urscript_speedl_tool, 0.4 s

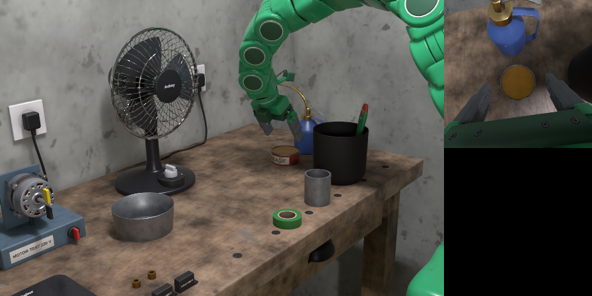R 152 435 1396, 36 86 35, 72 -2 -69, 94. Camera 523, -1 32 95, 100 4 0

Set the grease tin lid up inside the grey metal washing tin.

speedl(in_tool([-0.001, -0.003, 0.009, 0.01, -0.01, -0.02]), a=5)
rq_move(0)
